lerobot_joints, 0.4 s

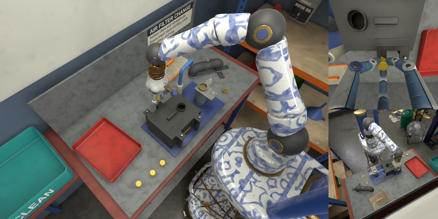R joints 14 36 35 97 -24 56 -30, 535 96 998, 0 0 -100, 50 87 0, 15, tips 0 -16 146, 13 8 147, -13 8 146. Torso joints 589. Base. Camera 160 459 1725, 36 -39 -85, -73 -69 1
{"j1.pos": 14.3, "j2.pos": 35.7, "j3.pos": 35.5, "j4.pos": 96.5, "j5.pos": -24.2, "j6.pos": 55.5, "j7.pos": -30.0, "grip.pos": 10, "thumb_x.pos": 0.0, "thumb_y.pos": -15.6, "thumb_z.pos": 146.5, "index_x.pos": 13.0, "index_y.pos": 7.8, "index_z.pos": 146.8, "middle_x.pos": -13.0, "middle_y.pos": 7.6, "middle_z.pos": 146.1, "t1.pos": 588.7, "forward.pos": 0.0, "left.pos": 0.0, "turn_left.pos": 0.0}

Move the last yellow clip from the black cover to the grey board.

{"j1.pos": 6.9, "j2.pos": 33.4, "j3.pos": 36.0, "j4.pos": 100.3, "j5.pos": -23.6, "j6.pos": 54.0, "j7.pos": -21.3, "grip.pos": 0, "thumb_x.pos": 0.0, "thumb_y.pos": -5.5, "thumb_z.pos": 141.6, "index_x.pos": -1.0, "index_y.pos": -1.0, "index_z.pos": 138.9, "middle_x.pos": -1.0, "middle_y.pos": 0.7, "middle_z.pos": 139.2, "t1.pos": 588.7, "forward.pos": 0.0, "left.pos": -0.1, "turn_left.pos": 0.0}
